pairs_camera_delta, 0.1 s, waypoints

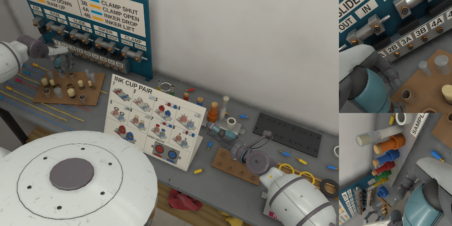R 141 42 1062, -82 -57 10, 4 12 99, 11, tips 24 36 133, 26 80 136, 9 55 93. L -520 -223 1395, 0 61 80, -36 74 -57, 30, tips 21 -33 153, 34 -83 155, 9 -83 155. Base. Camera 1059, 1 -61 -80

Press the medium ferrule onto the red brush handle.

R: position x=+0 y=+0 z=+0 rotation rx=+0.0 ry=+0.5 rz=-0.4 grip=-1 thumb thumb_x=+0 thumb_y=+1 thumb_z=+0 index index_x=+0 index_y=+0 index_z=+0 middle middle_x=+0 middle_y=+0 middle_z=+0 | L: position x=+0 y=-1 z=-1 rotation rx=+0.2 ry=+0.2 rz=+0.3 grip=+1 thumb thumb_x=+0 thumb_y=+1 thumb_z=+0 index index_x=+0 index_y=+0 index_z=+0 middle middle_x=+0 middle_y=+0 middle_z=+0 | base forward=-1 left=+0 turn_left=+0.0
